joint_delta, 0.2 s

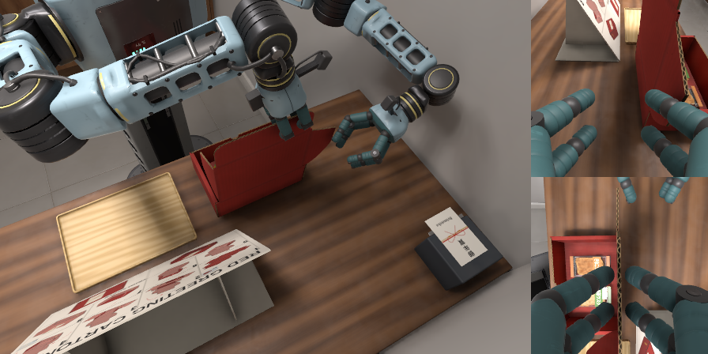R joints 106 14 -83 80 106 -88 85, 482 46 279, 6 25 -97, 96 -28 -1, 8, tips 19 -12 131, 19 13 131, -19 13 131, -19 -13 131. L joints 80 34 -82 44 142 -93 -6, 562 160 165, -24 -83 -50, -96 27 1, 41, tips 19 29 131, 19 -29 131, -19 -29 131, -19 28 131. Torso joints 634. Base. Camera 737 -270 774, -35 36 -87, 68 73 3

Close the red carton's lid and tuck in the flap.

R499498500497500498494492t500505500i500495500m500495500r500505500 L491513506527508512503501t500501500i500499500m500499499r500500500 B500500500
